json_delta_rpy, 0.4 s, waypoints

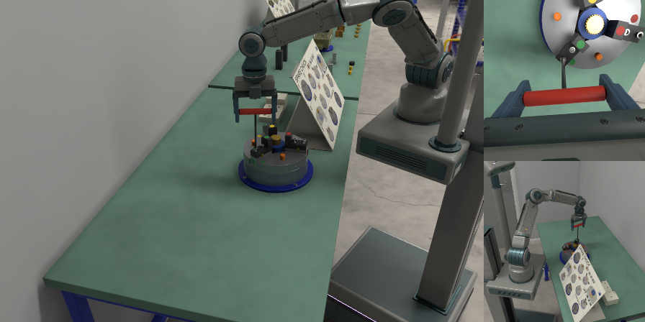R 372 478 1078, -2 1 -100, -76 -65 1, 95. Base. Camera -357 1366 1679, 56 -62 -55, -76 -65 -4

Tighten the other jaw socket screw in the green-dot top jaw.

{"arm": {"position": {"x": 1.2, "y": 2.6, "z": 3.2}, "rotation": {"roll": 0.1, "pitch": -0.3, "yaw": -40.4}, "grip": 0.77}, "base": {"forward": 0.0, "left": 0.1, "turn_left": 0.0}}
